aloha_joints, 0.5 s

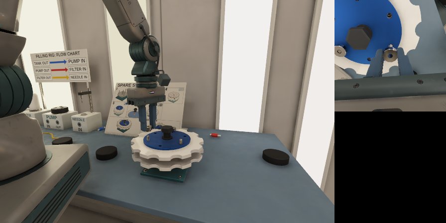R joints 97 16 40 135 -17 34 -85, 224 -293 1014, 1 1 -100, -65 76 0, 24. Torso joints 600. Base. Camera -269 -328 1172, 97 -5 -23, -6 -100 -2
[1.693, 0.271, 0.690, 2.364, -0.296, 0.589, -1.479, 0.22, 0.600, 0.000, 0.000, 0.000]

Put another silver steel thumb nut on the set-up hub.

[1.658, 0.303, 0.659, 2.379, -0.340, 0.550, -1.436, 0.00, 0.600, 0.000, 0.000, 0.000]
